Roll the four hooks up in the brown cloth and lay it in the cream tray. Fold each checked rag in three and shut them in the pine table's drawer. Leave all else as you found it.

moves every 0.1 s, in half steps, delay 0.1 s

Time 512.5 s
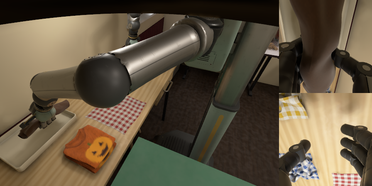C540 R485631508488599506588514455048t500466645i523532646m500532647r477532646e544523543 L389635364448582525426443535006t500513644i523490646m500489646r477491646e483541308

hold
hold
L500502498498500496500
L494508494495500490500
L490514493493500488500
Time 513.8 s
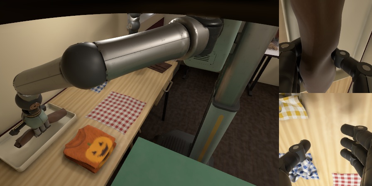C540 R485631508488599506588514455048t500466645i523532646m500532647r477532646e544523543 L383646358467593516416464540006t500513644i523490646m500489646r477491646e470542325

L494516496493500488500
L498514500493500490500
L500514500496500492500
L500514500496500492500e484526539
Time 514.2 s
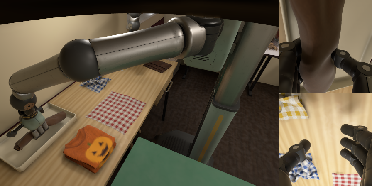C540 R485631508488599506588514455048t500466645i523532646m500532647r477532646e544523543 L382650358474596512414472542006t500513644i523490646m500489646r477491646e466544332

L500512500495500490500e483524547
L500514500495500490500
L500510502496500492500
L502512502496500492500
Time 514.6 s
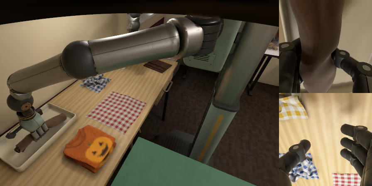C540 R485631508488599506588514455048t500466645i523532646m500532647r477532646e544523543 L381654357482598509412480542005t500513644i523490646m500489646r477491646e462549342

L502510502496500492500
L502510500493500490500
L500506502496500492500
L500506504498500496500
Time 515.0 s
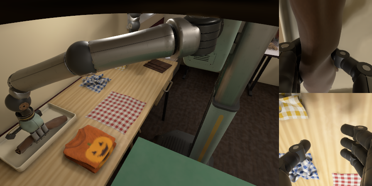C540 R485631508488599506588514455048t500466645i523532646m500532647r477532646e544523543 L380656357488599506411486543005t500513644i523490646m500489646r477491646e460552350

L502504502
L504504502
L504504502
L504504502
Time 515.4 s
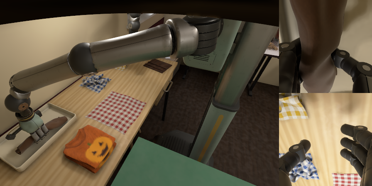C540 R485631508488599506588514455048t500466645i523532646m500532647r477532646e544522543 L380658358489599506411488543005t500513644i523490646m500489646r477491646e460556356

L504502502
L504500502m500502500
hold
hold
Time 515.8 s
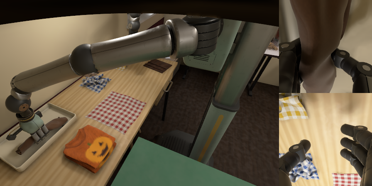C540 R485631508488599506588514455048t500466645i523532646m500532647r477532646e544522543 L379659358489599505411488543005t500513644i523490646m500489646r477491646e460557358

L506496500
Lt500497499
L506494500
L508494499
hold
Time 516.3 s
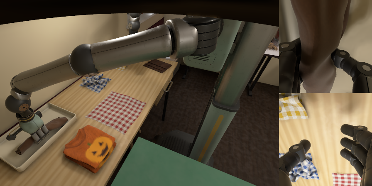C540 R485631508488599506588514455048t500466645i523532646m500532647r477532646e544523543 L380659358489599505411488543005t500512644i523490646m500489646r477491646e460557357

hold
hold
L504496502
L500496504
L498496506
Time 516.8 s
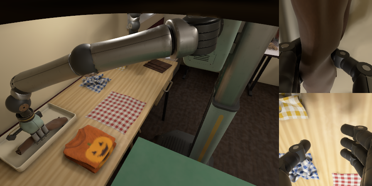C540 R485631508488599506588514455048t500466645i523532646m500532647r477532646e544523543 L380659358489599505411488543005t500512644i523490646m500489646r477491646e460557357

L497494508500500502500
L495494508
L494496506500500502500
L497496508502500502500
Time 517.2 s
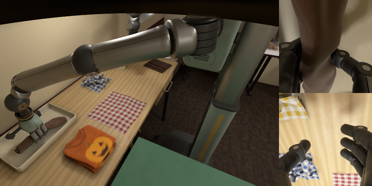C540 R485631508488599506588514455048t500466645i523532646m500532647r477532646e544522543 L378659359488599506411487543005t500512644i523490646m500489647r477491646e460559361

L496496506
L496496506500500502500
L496494506500500504500
L498494506
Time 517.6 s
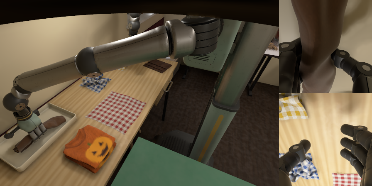C540 R485631508488599506588514455048t500466645i523532646m500532647r477532646e544523543 L375659360487599506411486543005t500512644i523490646m500489647r477491646e461563365

L500494506
hold
hold
hold
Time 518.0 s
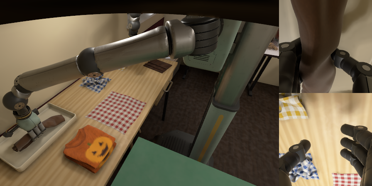C540 R485631508488599506588514455048t500466645i523532646m500532647r477532646e544522543 L374658361486599507411485543005t500512644i523490646m500489647r477491646e461564367

L502498502502500502500
L498502504502500504500
L496502504
L498500506500500504500e502506500
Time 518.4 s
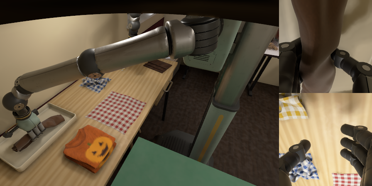C540 R485631508488599506588514455048t500466645i523532646m500532647r477532646e544522543 L373659362485599508411483543005t500512644i523490646m500489647r477491646e461565367

L500500506502500504500e500498494
L498498504502500504500e500500496
L498496502500500504500t500499500i500499500m500500499r500499500e502506502
L500494504t500501501i500498501m500499500r500497501
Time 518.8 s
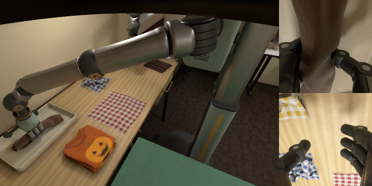C540 R485631508488599506588514455048t500466645i523532646m500532647r477532646e544523543 L371660363483598508412481543005t500512644i523490646m500489647r477491646e461565366

Lt500506501i500493500m500494500r500492500
L506494502502500502500t500503501i500497500m500497500r500496500
L504494502t500506501i500494500m500494500r500494500
L504494500500500502500t500502500i500498500m500498500r500499500
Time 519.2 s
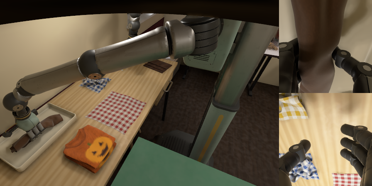C540 R485631508488599506588514455048t500466645i523532646m500532647r477532646e544522543 L370660363482598509412479542012t500516645i523486646m500485646r477485646e461566366

L506496502500500502500t500505500i500495500m500496500r500496500
L506494502t500502500i500499500m500499500r500499500
L506492502500500502500t500505500i500496500m500496500r500496500
Lt500507500i500494500m500494500r500494500
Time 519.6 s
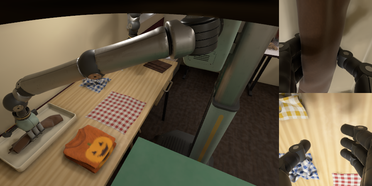C540 R485631508488599506588514455048t500466645i523532646m500532647r477532646e544522543 L370660363481598510412479542019t500519645i523482647m500482646r477482646e461565366

L506494500t500506500
hold
hold
hold
